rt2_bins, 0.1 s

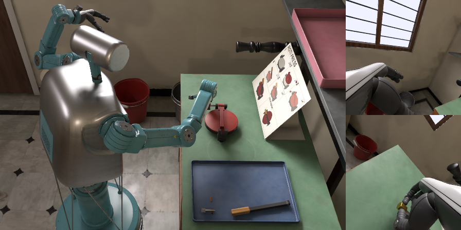R 661 -7 791, 8 -13 -99, 58 81 -6, 5, tips 17 33 106, 18 60 108, 6 45 63. L 319 444 1113, 67 -45 -59, -54 -84 3, 96, tips 15 12 123, 21 -106 124, 4 -106 125. Base. Camera -178 -1131 2115, 35 62 -71, 88 -48 1

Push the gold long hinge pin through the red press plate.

0 130 127 128 128 128 128 255 128 128 128 128 129 128 128 128 128 128 128 128 128 128 128 0 128 128 128 128 128 128 128 128 128 128 128 128
